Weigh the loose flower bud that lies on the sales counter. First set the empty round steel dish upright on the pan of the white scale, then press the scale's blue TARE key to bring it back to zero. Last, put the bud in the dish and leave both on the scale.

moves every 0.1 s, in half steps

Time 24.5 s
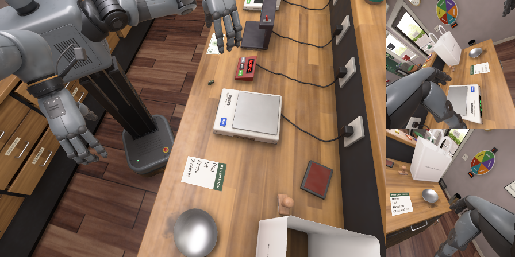C562 R427603304499600500535501406096t517487622i529606624m506607625r482607621e333568303 L507593375500600499465501594096t517513622i529394623m506393625r482393621e479611455

Lr500501500
L499506491498502499500t500495502i499506501m500506500r501506500
L495514477496506501500t500489502i499511501m500512500r501512500
L492528455494510500500i499511501m500512500r501512500
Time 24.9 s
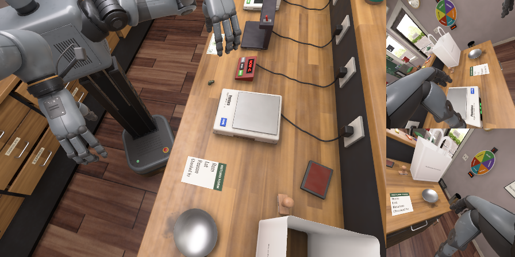C562 R427603304499600500535500406096t517487622i529606624m506607625r482607621e333568303 L506595372499600497468503595086t517505624i528403625m506402625r483402621e479611455

L489542433489514501500t500489500i499512500m500512500r501512500
L487552420485518501500t500490500i499512500m500512500r501512500
L485558413485520501500t500490500i499511500m500512500r501512500
L486560411485520499500t500489500i499511500m500512500r501512500
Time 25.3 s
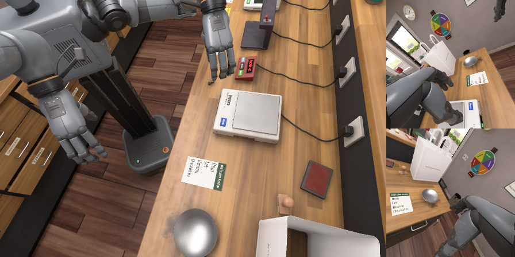C562 R427603304499600500535500406096t517487622i529606624m506607625r482607621e333568303 L504606354498599488480511597060t517493624i527417625m506416625r484417621e479614453

L486560409484520499500t500490500i499512500m500512500r501512500
L485560408483522501500t500491500i499512500m500512500r501512500
L486558411483520501500t500491500i499512500m500512500r501512500e511508474
L486558411483520501500t500490500i499506500m500505500r500505500
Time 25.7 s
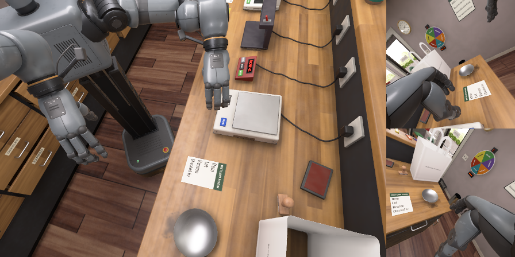C562 R427603304499600500535500406096t517487622i529606624m506607625r482607621e333568303 L501617336495598479494521598037t517483624i526430625m506430625r485430621e482616447

L486558411483520501500t500490500i500505500m500505500r500505500
L486560411483520501500t500498499i500504499
L486560409483520501500t501489497i499509498m500507499
L486560409483520501500t500496500i500501500m500502500
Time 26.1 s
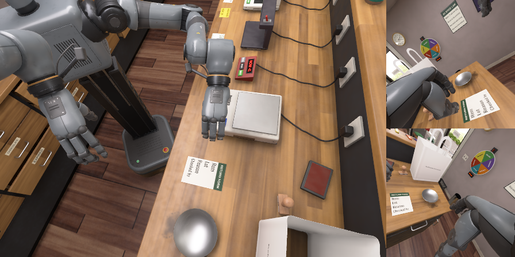C562 R427603304499600500535500406096t517487622i529606624m506607625r482607621e333568303 L497631314489594467510534594017t518472622i525439624m506437624r486435621e485619437

L486560409484520499500t500491498i500503499m500502499
L486562411484520499500t501484495i499507497m500504498
L486562409483520501500t500501500i500499500m500499500
L488560411483520501500t499506502i500495502
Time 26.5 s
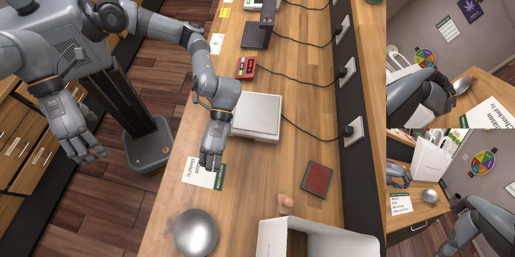C562 R427603304499600500535500406096t517487622i529606624m506607625r482607621e333568303 L494644294483589459524544586008t518464621i525441623m506438624r486435621e484627420

L486562409483520501500
L487560413485520499500
L486558417487520500500i500499500
L487548432489516501500
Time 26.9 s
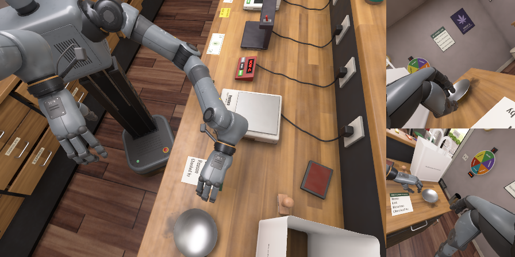C562 R427603304499600500535500406096t517487622i529606624m506607625r482607621e333568303 L491656275476585453536553577018t517470623i525436625m506436624r486435621e479633399

L490532454491510501500
L495516477494506500500
hold
hold
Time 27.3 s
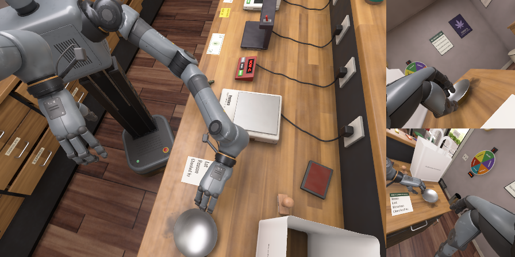C562 R427603304499600500535501406096t517487622i529606624m506607625r482607621e333568303 L490659271474583450539556573018t517471623i525436625m506436624r486435621e476634391

hold
L499502497
L494512487
L488522479497500501500
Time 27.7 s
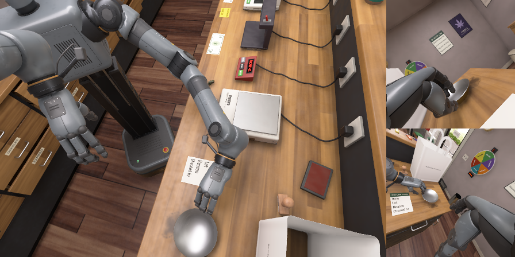C562 R427603304499600500535501406096t517487622i529606624m506607625r482607621e333568303 L490660270474583450538556573018t517471623i525436625m506436624r486435621e476634390

L486528474
L486528474497500501500
L488528479
L491524484
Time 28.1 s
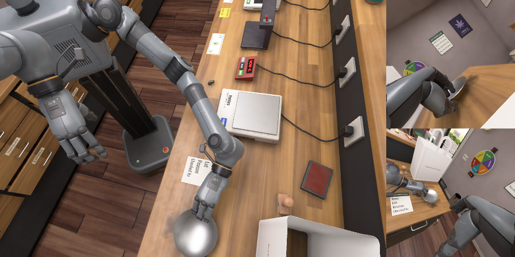C562 R427603304499600500535501406096t517487622i529606624m506607625r482607621e333568303 L487667264473581449538558572018t517471623i525436625m506436624r486435621e472635384

L495514490
hold
Lt500501501
Lt500502501
Lt500499500i500503500m500502500r500503500
Lt500496500i500505500m500504500r500505500
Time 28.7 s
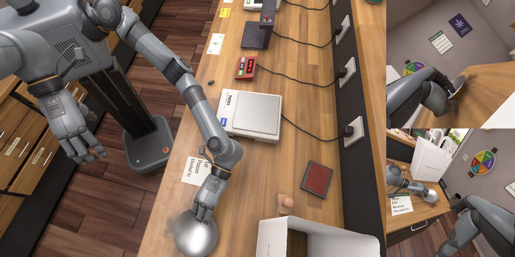C562 R427603304499600500535501406096t517487622i529606624m506607625r482607621e333568303 L486668263473581449538558572017t517469623i525436625m506436624r486436621e471635382

Li500505500m500504500r500505500
Lt500496500i499505500m500504500r500506500
Lt500496500i499505500m500504500r500506500
Lt500496500i499505500m500504500r501506500
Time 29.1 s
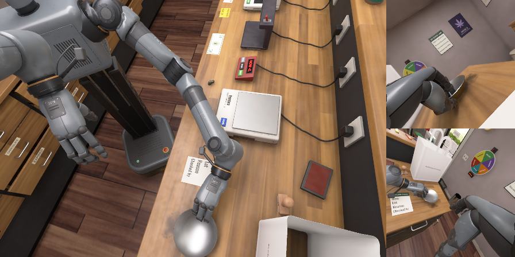C562 R427603304499600500535501406096t517487622i529606624m506607625r482607621e333568303 L486668263473582449538558572007t517465623i524442625m506441624r487443621e471635382

Lt500496500i500501499m500505500r501506500
Lt500496500m500505500
Lt500501500i500499500m500505500r500501499
Lt501494498i500504499m500500499r500503499
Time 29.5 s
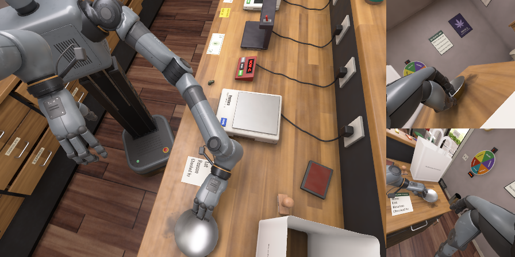C562 R427603304499600500535501406096t517487622i529606624m506607625r482607621e333568303 L486668263473581449538558572001t517463624i524443624m506447625r487447622e471635382

Lt502482493i499511497m500502498r500504498
Lt503478491i499513495m500503497r500503499
Lm500504498r500503499
Lm500504498
hold
Lr500504498
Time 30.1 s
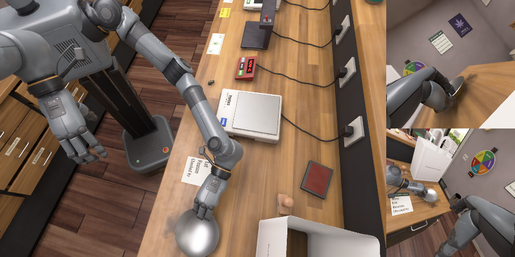C562 R427603304499600500535501406096t517487622i529606624m506607625r482607621e333568303 L486668263473581449538558572000t517461623i524445624m506447623r487448621e471635382

Li499512495
L500498500
L500486500
L500472500
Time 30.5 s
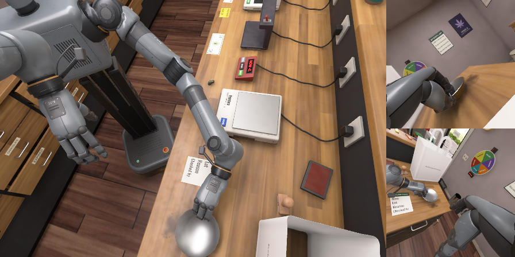C562 R427603304499600500535501406096t517487622i529606624m506607625r482607621e333568303 L486666263473582449538558572000t517461623i524445624m506447623r487448621e471634382

L499454502
L498440506
L498432512t502479491i499514494r500502499
L497436514t503477490i499516493m500505498r500503499
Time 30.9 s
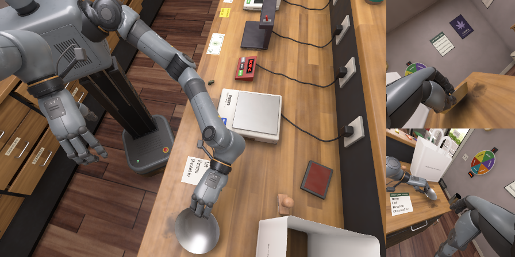C562 R427603304499600500535501406096t517487622i529606624m506607625r482607621e333568303 L486654265473582449538557572000t517460623i524444625m506447624r487448621e475633386

L497450514t503474488i498518492m500506497
L497468509t503473487i498519491r500505498e511492516
L499484504
L499494502497500501500
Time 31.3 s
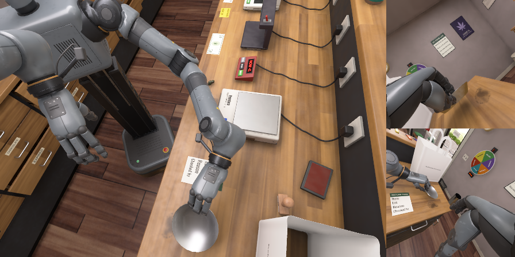C562 R427603304499600500535501406096t517487622i529606624m506607625r482607621e333568303 L486648266473582449538557572000t517459622i524444625m506447624r487448621e477631389

hold
hold
L506496515500496500500
L514492532500490500500
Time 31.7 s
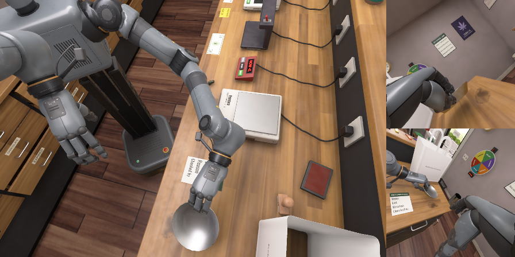C562 R427604303499600500535501406096t517487622i529606624m506607625r482607621e333568303 L487648268474582448536558573000t517459622i524444625m506447624r487448621e477632391

L527486558498482499500
L536482580498478499500
L541480592500476500500
L541480596500474500500
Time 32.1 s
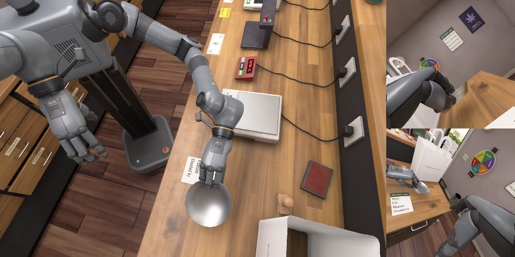C562 R427603304499600500535501406096t517487622i529606624m506607625r482607621e333568303 L495644285484582445523558578000t517459622i524444625m506447624r487448621e480634410

L541480596498474499500t503475488i498520491
L544480595498472499500
L544480595499472502500
L544482595499474502500
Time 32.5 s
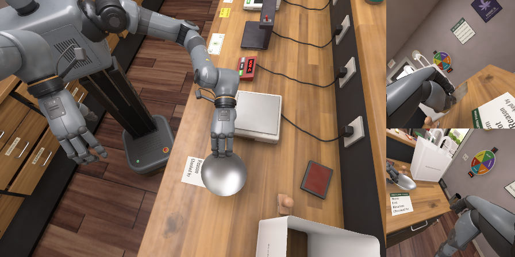C562 R427603304499600500535501406096t517487622i529606624m506607625r482607621e333568303 L505640306495581442506558581000t517459622i524444625m506447624r487448621e479632432

L545484598500474500500
L544488595500472500500
L546492596500472500500
L546494596500472500500
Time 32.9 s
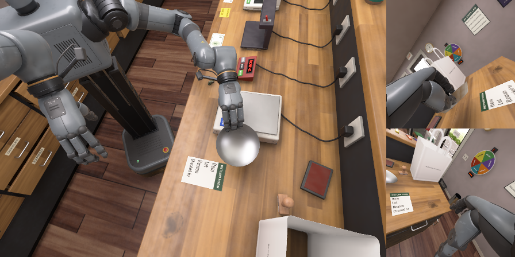C562 R427603304499600500535501406096t517487622i529606624m506607625r482607621e333568303 L515638327507581442490558581000t517459622i524444625m506447624r487448621e472631450

L547496598500472500500
L546498600500472500500
L548500601500472500500
L547502598500472500500
